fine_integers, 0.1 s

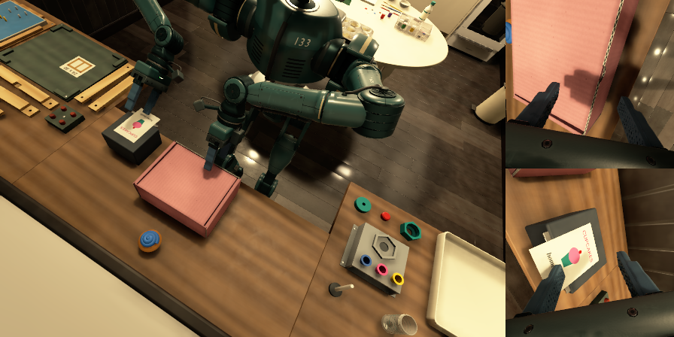R 466 -252 129, 77 1 -64, 64 0 77, 69. L 470 22 113, 44 2 -90, -90 -2 -44, 76. Base. Camera 792 222 715, -51 -14 -85, -50 85 16
46646,-25233,12891,16958,17140,8072,6876,47024,2241,11307,-19867,19324,-4391,7619,0,0,0

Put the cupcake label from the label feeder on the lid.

46456,-25228,13007,16940,17124,8089,6876,46843,2241,11408,-19854,19312,-4419,7619,-2769,0,0
